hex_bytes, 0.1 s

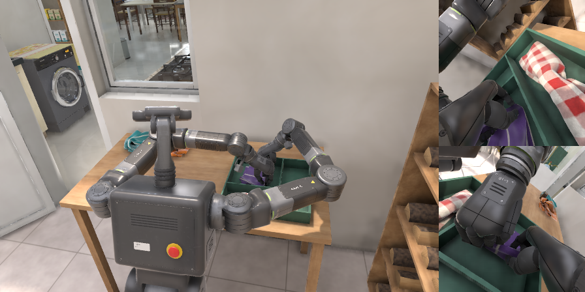R 154 805 1064, -1 100 -8, -98 0 19, 0, tips 17 40 123, 19 54 124, 7 45 63, -10 43 56, -22 42 51. L 136 810 985, 4 98 20, -98 -1 21, 0, tips 16 -40 123, 17 -55 124, 7 -45 63, -10 -43 56, -22 -42 51. Base. Camera 1605, -3 53 85, 100 6 0

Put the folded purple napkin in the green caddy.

7FA80780A800800800FFF7F878681A7F087481A7FA7FE81D8007FE81C8017F8822801806801800800800FFF7F787A81A7ED78C81980081381D80080882980080D81B800800800
